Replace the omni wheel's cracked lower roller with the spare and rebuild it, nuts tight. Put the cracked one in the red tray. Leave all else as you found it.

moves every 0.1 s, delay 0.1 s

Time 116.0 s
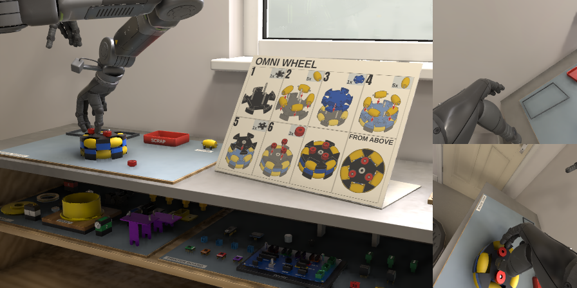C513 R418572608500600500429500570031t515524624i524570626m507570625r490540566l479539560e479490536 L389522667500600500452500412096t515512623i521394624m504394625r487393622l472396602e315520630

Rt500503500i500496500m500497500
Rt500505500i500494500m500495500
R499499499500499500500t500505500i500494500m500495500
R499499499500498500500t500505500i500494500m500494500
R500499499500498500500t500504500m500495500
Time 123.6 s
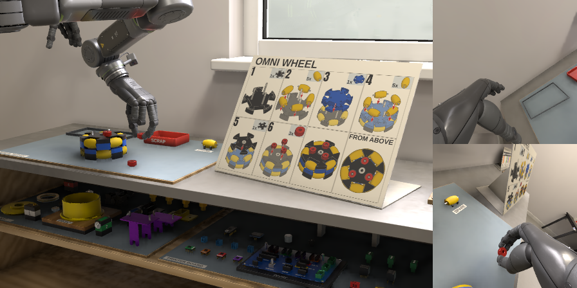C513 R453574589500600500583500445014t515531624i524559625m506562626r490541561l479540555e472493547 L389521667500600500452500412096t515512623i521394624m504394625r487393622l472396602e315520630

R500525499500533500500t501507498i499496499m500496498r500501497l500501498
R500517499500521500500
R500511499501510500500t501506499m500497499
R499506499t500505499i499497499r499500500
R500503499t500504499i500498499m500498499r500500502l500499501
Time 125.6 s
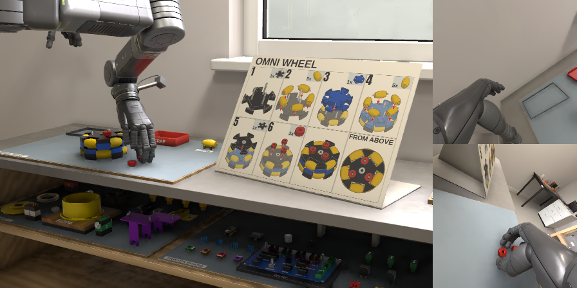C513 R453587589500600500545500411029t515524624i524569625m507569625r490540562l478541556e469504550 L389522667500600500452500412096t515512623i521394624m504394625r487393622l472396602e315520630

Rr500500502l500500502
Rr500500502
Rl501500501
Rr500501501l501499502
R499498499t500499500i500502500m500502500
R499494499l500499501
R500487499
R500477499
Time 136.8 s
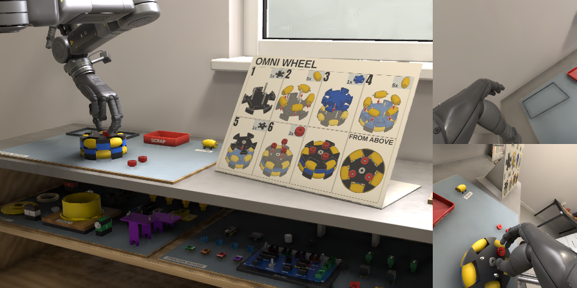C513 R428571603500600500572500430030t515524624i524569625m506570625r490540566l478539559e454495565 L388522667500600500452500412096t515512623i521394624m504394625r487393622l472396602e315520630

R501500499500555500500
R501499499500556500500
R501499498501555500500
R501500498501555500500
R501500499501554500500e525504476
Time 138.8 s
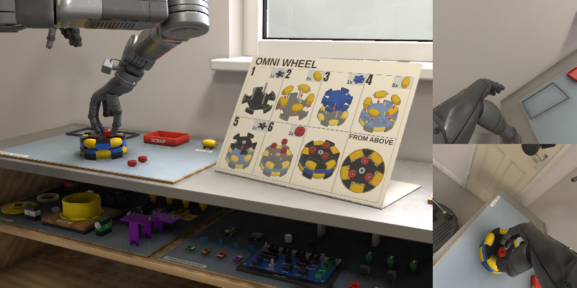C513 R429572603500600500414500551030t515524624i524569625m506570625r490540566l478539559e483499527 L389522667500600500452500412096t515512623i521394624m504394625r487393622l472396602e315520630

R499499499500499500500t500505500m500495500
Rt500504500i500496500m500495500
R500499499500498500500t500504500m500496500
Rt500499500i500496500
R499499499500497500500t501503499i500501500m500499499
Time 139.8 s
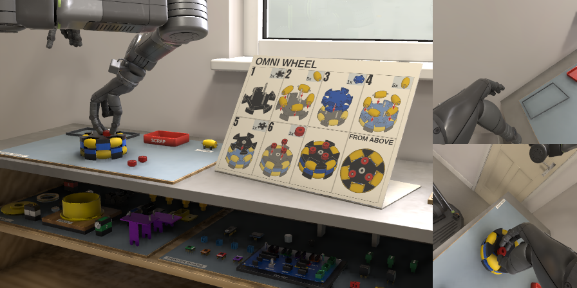C513 R429572603500600500407500536015t516532624i523563625m506561625r490540563l479540557e482502529 L389522667500600500452500412096t515512623i521394624m504394625r487393622l472396602e315520630

R500499499500455500500m500496498l500500498
R500499500500449500500t500509497i500495499m500495498r500500497l500500498
R499499500500446500500t500509497m500494498l500501498
R499499499500445499500t499510497i499494498r500501497l500501498
R499499499500444499500t499512497i499494498m500494498l500501498e467495540
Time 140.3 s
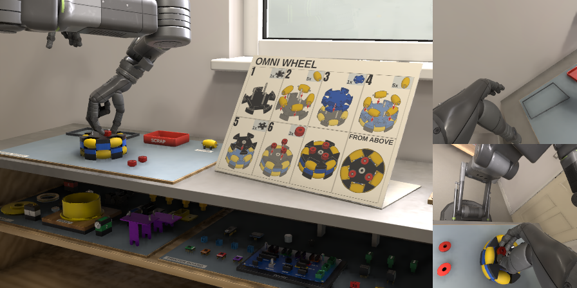C513 R429572603499600501410500457014t516533624i524563625m506561625r490540559l479540553e472505546 L389522667500600500452500412096t515512623i521394624m504394625r487393622l472396602e315520630

R500499499500444499500l500501498
R500499499500445499500t500513496r500501499
R500499499500444499500
R500499499500444499500
R500499499500444499500r499501499
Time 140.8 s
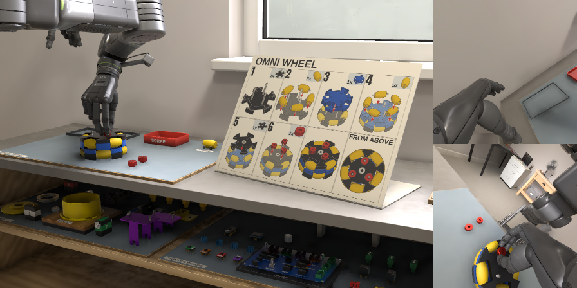C513 R429572603499600500489500401014t515533624i524562625m507561625r490542557l478542551e457502562 L388522667500600500452500412096t515512623i521394624m504394625r487393622l472396602e315520630

R500499499500445499500
R500499499500445499500e497483503
R500499499500446500500
R500499499500446500500
R501499499500446500500
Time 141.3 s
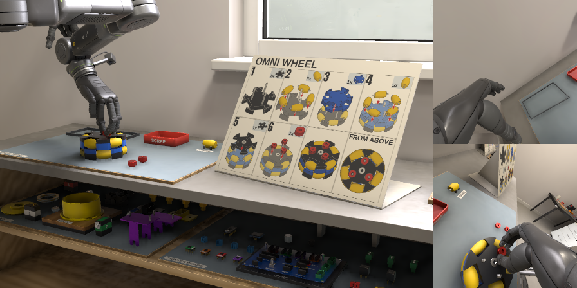C513 R428572603500600500579500439014t515533624i524562625m507561625r490543556l478542551e454495565 L388522667500600500452500412096t515512623i521394624m504394625r487393622l472396602e315520630

R501499499500445500500
R501499499500445500500
R500499499500446500500e519479480
R500499499500445500500
R500500499500445500500
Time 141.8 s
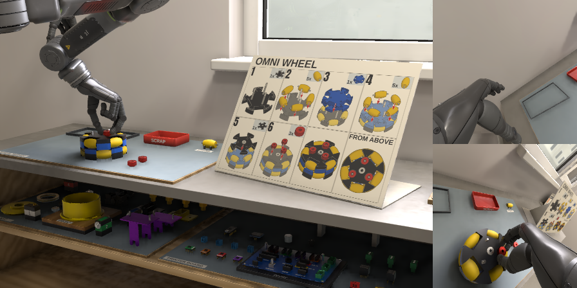C513 R429572603500600500594500534014t515533624i524562625m507561625r490543556l478542551e462485558 L388522667500600500452500412096t515512623i521394624m504394625r487393622l472396602e315520630

R500500499500445501500e533496459
R499500499500446501500e539514449
R500499499501448501500e534521448
R500499499501451500500e525519455
R499500500501459500500e514510471
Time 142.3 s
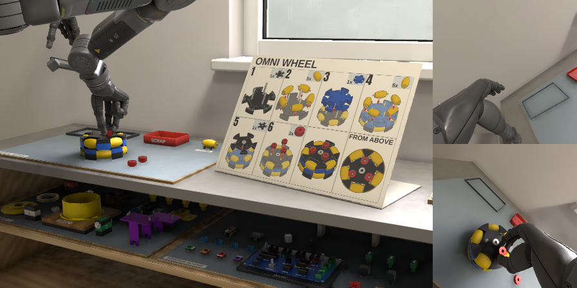C513 R429572602500600499523501597014t515533624i524562625m507561625r490543556l478542551e478486536 L389521667500600500452500412096t515512623i521394624m504394625r487393622l472396602e315520630

R499500500500468501500e508503482
R499499500500479501500
R499499500501490500500
hold
R499500500500500500500
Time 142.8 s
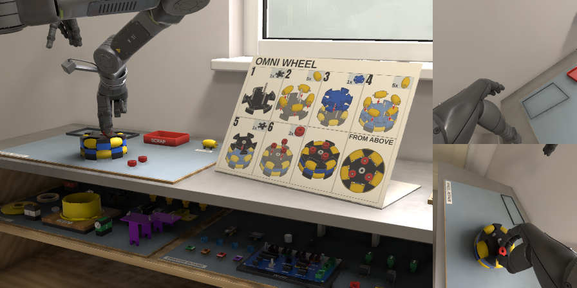C513 R429572603500600500473500596014t515533624i524562625m507561625r490543556l478542551e482487527 L389521667500600500452500412096t515512623i521394624m504394625r487393622l472396602e315520630

hold
Rt500506498i499497499m500497499
R499499500500501500500t500501500i500501500m500500501
R499499500500502500500t500499500m500501500
R499499499500502500500t500499500i500502500m500502500
R499499499500503500500t500499499i500503500m500503499
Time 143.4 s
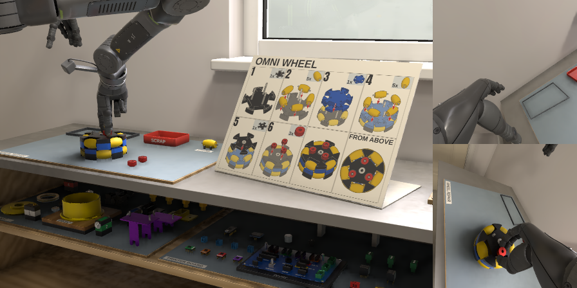C513 R429572603500600500474500597016t515531624i524563625m507561626r490543556l478542551e482487527 L389522667500600500452500412096t515512623i521394624m504394625r487393622l472396602e315520630

R499499499500505500500t500498500i500503500m500503500
R499498499500510500500t500494500i500505500m500507500r500500503l500499503
R500498499500518500500r500499504
R500498499500527500500i500502501r500498507l501498506
R499498499500537500500i500501501l501499503
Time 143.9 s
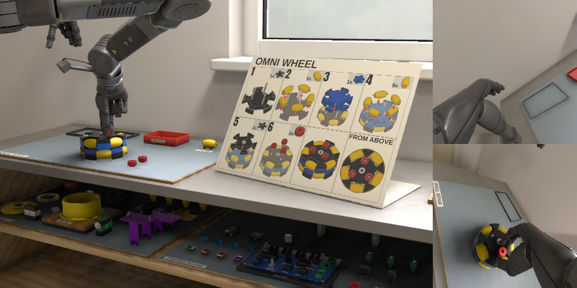C513 R429572603500600500490500599028t515525624i524569625m507568625r490542559l478541553e483491527 L389521667500600500452500412096t515512623i521394624m504394625r487393622l472396602e315520630

R498498500500544500500r500501503l500500503
R498498500500550499500r500500502l500500502
R498498500500554499500r500500502
R499499500500556499500r500499502
R499499499499556499500l501500501e470511541
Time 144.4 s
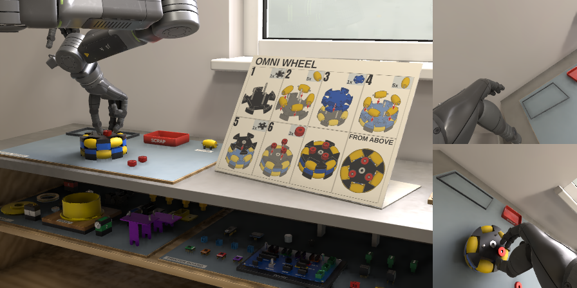C513 R429571603499600500566500575030t515524624i524570626m507570625r490541565l478540558e476500541 L389522667500600500452500412096t515512623i521394624m504394625r487393622l472396602e315520630

R498499499499555499500e468492541
R499499500499555499500e466477539
R500499500499555499500l500499501e466472534
R500498500499555500500e473484524
R500498500500556500500e480493516
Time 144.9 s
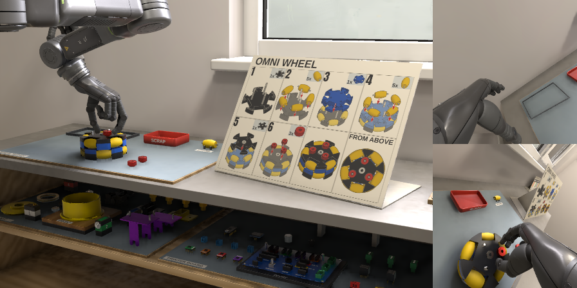C513 R429572603500600500599500485030t515524624i524570626m507570625r490540566l479539559e459496561 L388521667500600500452500412096t515512623i521394624m504394625r487393622l472396602e315520630

R500498499500556500500
R501498500500555500500
R501499499500554501500
R501499499500554500500
R501500498500555500500e508503495
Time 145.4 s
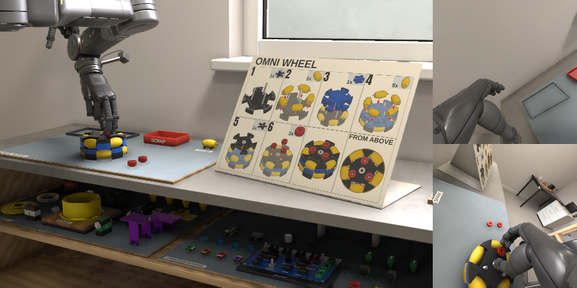C513 R429571603500600500539500408030t515524624i524570626m507570625r490540566l478539560e454499565 L388522667500600500452500412096t515512623i521394624m504394625r487393622l472396602e315520630

R501500499500555500500
R501499500501555500500e521500482
R501500498501554500500
R501500498501555500500
R501500498501556501500
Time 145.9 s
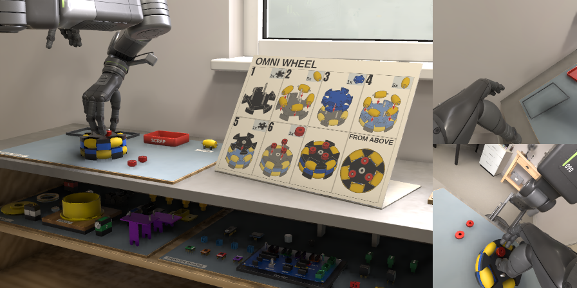C513 R429572603501600500444500417030t515524624i524570626m507570625r490540566l478539560e463501557 L388522667500600500452500412096t515512623i521394624m504394625r487393622l472396602e315520630

R501500498501555501500
R501500498501555500500
R499500499501552500500
R499500499501548500500
R499500499501541500500
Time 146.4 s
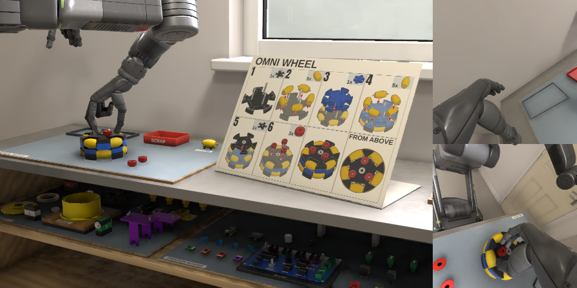C513 R429572603500600499400501502030t515524624i524570626m507570625r490540566l478539560e478500537 L389521667500600500452500412096t515512623i521394624m504394625r487393622l472396602e315520630

R498500498501533500500
R498499499501521501500
R499499499501509500500
R499499499
hold
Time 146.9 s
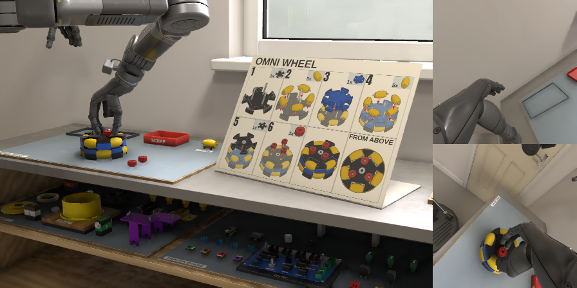C513 R429573603500600500414500551030t515524624i524570626m507570625r490540566l478539560e482496528 L389522667500600500452500412096t515512623i521394624m504394625r487393622l472396602e315520630

hold
R499499499500499500500t500504500i500494500m500496500
hold
R499499500500499500500i500494499m500495500
R500498500500499500500t500503500i500496499m500495500
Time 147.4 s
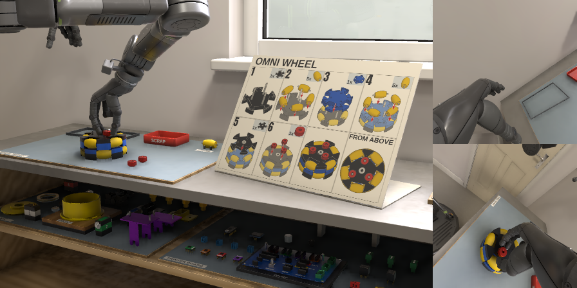C513 R429573603500600500413500550023t515527624i524564626m507566625r490540566l478539560e482496528 L389522667500600500452500412096t515512623i521394624m504394625r487393622l472396602e315520630

R500498499500498500500t500503500i500497500m500495500
R499499499500497500500t500503500
R499499499500497500500t500503500i500501500
R499499499500495500500i499499499
R499499499500487500500t500508498i499496499m500497499r500500498l501501498
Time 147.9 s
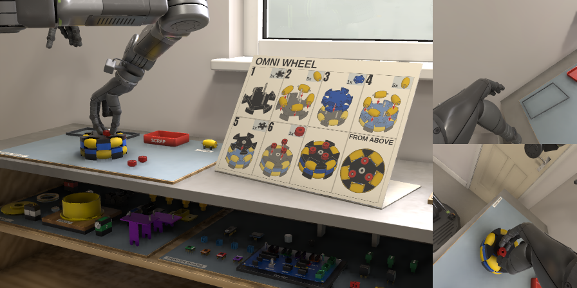C513 R429572603500600500411500546017t515530624i524563625m507561625r490540566l478539560e482496529 L389522667500600500452500412096t515512623i521394624m504394625r487393622l472396602e315520630

R499499500500478500500t501512496i499493498m499494497r500500497
R500499500500468500500t501512496l501500497
R500499500500460500500t500512496i499493498m500493497r500500497l501500497
R499499500500452500500t499509497m500494498r500500497
R499498500500447499500t499510497r500500497l500500498
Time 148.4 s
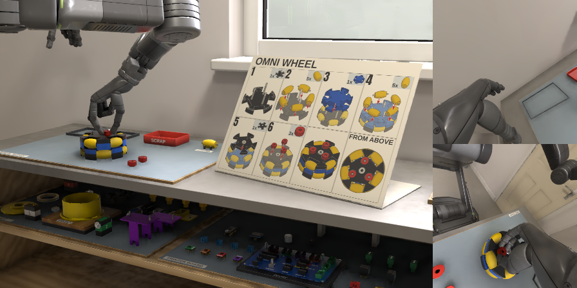C513 R429572603500600500400500494013t517532624i524561625m506560625r490540562l479539556e478501537 L389522667500600500452500412096t515512623i521394624m504394625r487393622l472396602e315520630

R499498500500445499500t499512497r500501497l500500498
R499499500500444500500l500500498
R499499500500445500500r500501497l500501498
R499499500500445499500
R499499499501445499500
